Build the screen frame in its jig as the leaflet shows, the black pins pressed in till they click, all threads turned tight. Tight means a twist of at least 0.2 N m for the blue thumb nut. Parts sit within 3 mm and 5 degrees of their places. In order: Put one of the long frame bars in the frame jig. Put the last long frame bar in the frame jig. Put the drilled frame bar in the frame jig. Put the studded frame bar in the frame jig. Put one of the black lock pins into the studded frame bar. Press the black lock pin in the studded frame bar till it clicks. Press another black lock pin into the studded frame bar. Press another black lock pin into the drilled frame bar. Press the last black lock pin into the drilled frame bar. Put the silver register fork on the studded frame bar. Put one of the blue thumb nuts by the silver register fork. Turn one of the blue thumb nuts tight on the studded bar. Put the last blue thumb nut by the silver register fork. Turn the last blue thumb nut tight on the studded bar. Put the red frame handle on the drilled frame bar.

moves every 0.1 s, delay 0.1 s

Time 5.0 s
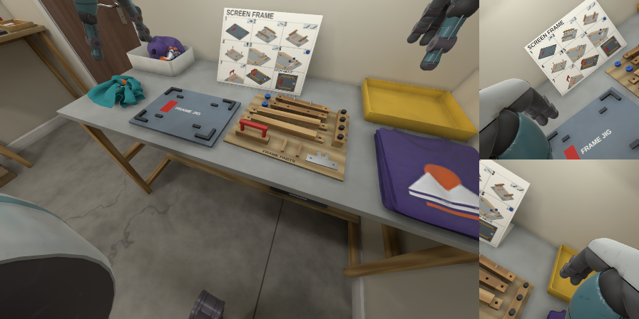C552 R588528340501600500546500589119t521486652i530630654m506630655e639545253 L427536370501600501454501411119t521513652i530370654m506370654e342553296

hold
R500498500 L500498500
R500492499e499494500 L500493500e501495500
R499485499e498487499 L499486499e501489500
R499479499e497481498 L499479499e500482499
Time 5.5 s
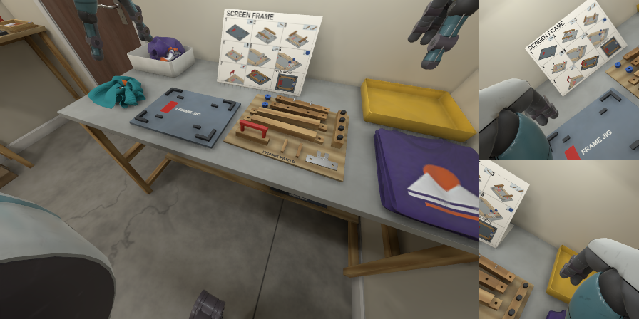C552 R588528340501600500546500589119t521486652i530630654m506630655e638546253 L427536371501600501454501411119t521513652i530370654m506370654e342553296

R499476499e497479499 L500476499e499476499
R500471500501500500500e496476501 L500471500e499471500
R500472501e496477501 L500472500501500500500e499473499
R500475500e497477500 L500475500e499474499
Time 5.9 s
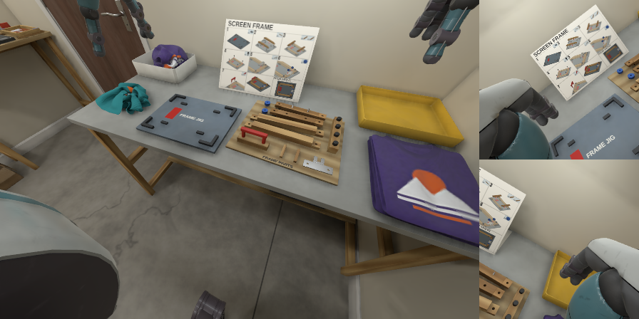C552 R589526342501600501546499589119t521486652i530630654m506630655e638546255 L428534373501600501454501411119t521513652i530370654m506370654e343553299

R500479500e497480499 L500479500e499478499
R501480500e497481499 L500480500e499479499
R500479500e497480499 L500479500e499478499
R500479500e497480499 L500479500e499478499
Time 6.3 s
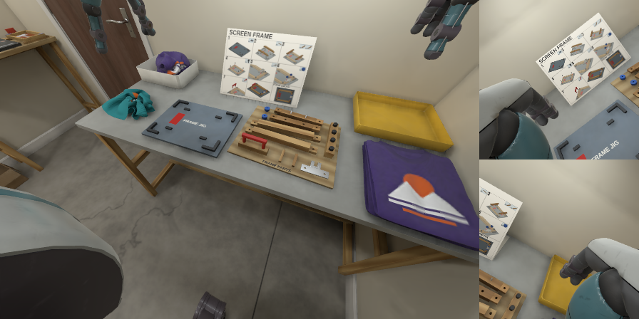C552 R590525344501600501546499589119t521486652i530630654m506630655e638546257 L429533375501600501454502411119t521513652i530370654m506370654e343551300

R500479500e497480499 L500479500e499478499
R500480500e497481499 L500480500e499479499
R500481500e497482499 L500481500e499480499
R500481500e497483499 L500481500e499480498
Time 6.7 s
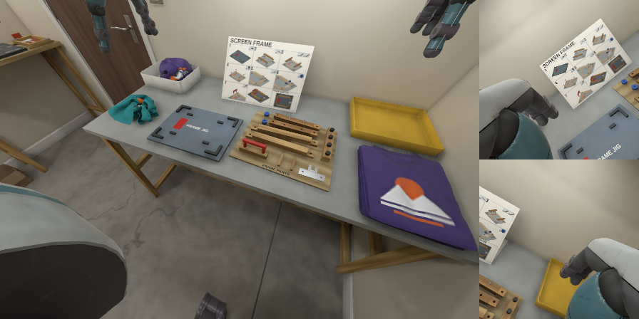C552 R591526346501600501546499589119t521486652i530630654m506630655e638546259 L430533376501600501454502411119t521513652i530370654m506370654e344551302

R500482500e496483499 L500482500e499480498
R500483500e496484498 L500482500e499480498
R500486501e496485497 L501486501e500483498
R500494501499500500500e497491497 L501493501499500500500e501490499
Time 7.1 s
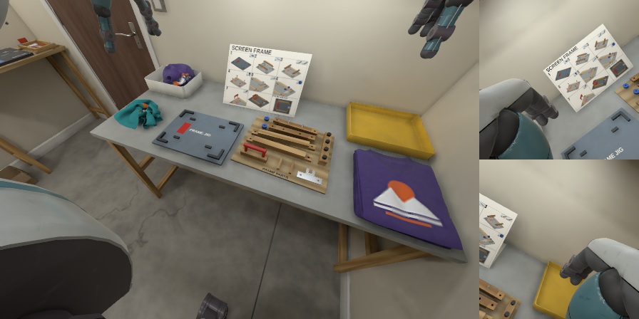C552 R592527348501600501546499589119t521486652i530630654m506630655e638548261 L431535379501600501454502411119t521513652i530370654m506370654e345551303

R501500501 L500499501
L500502501
R500500501
hold
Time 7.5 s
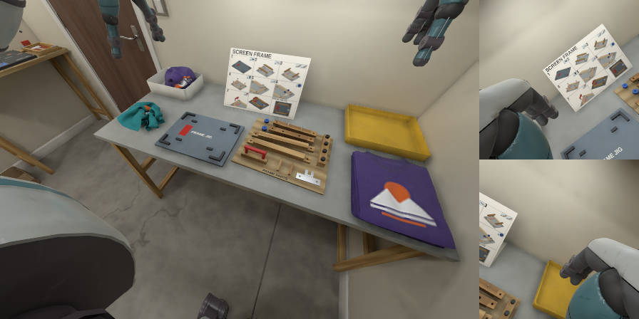C552 R593531350501600500546500589119t521486652i530630654m506630655e637550261 L432538380501600500454501411119t521513652i530370654m506370654e346553304

hold
hold
B500504504
B500509509
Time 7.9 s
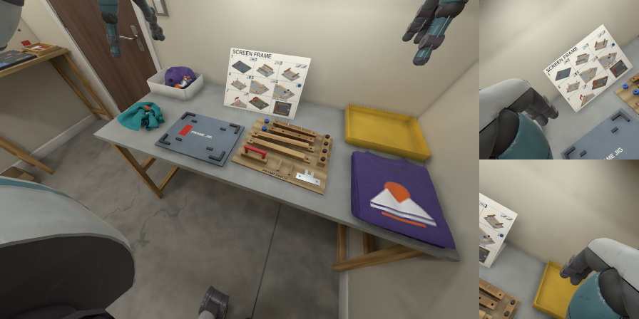C552 R593531350501600500546500589119t521486652i530630654m506630655e637550261 L432538380501600501454501411119t521513652i530370654m506370654e346552304

B500515514
B500520519
B499525524
B499529528
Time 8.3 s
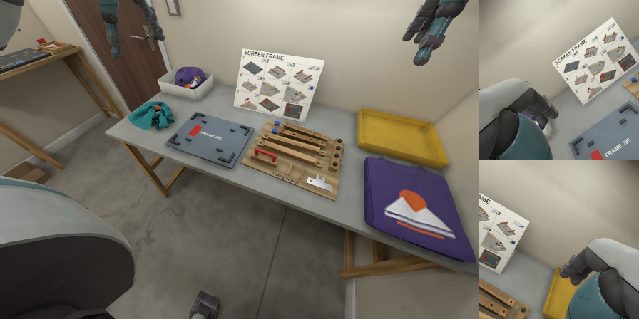C552 R593531350500600500546500589119t521486652i530630654m506630655e639550259 L432538380501600501454501411119t521513652i530370654m506370654e347552305

B499532531
B499534534
B499536536
B499537536
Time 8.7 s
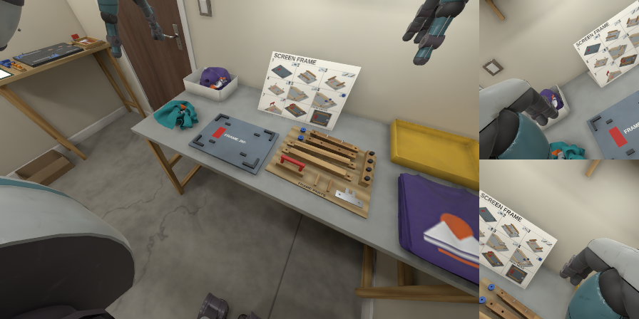C552 R593531350500600500546500589119t521486652i530630654m506630655e640550258 L432538380501600501454501411119t521513652i530370654m506370654e349552305

B499537536
B499536535
B499534534
B499531531
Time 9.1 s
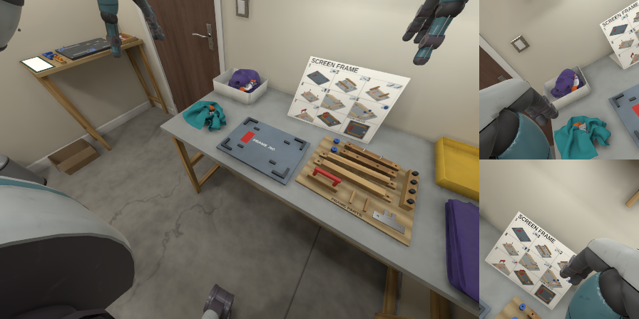C552 R593530350501600500546500589119t521486652i530630654m506630655e640550258 L432538380501600500454501411119t521513652i530370654m506370654e349553305

B499528528
B499524524
B499520519
B500514514
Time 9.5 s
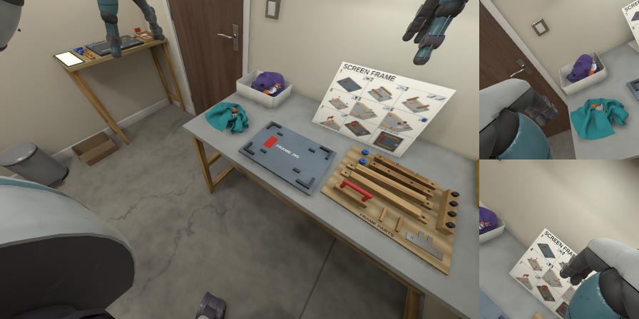C552 R593530350501600500546500589119t521486652i530630654m506630655e639550259 L432538380501600500454501411119t521513652i530370654m506370654e348553304

B500509509
hold
hold
hold
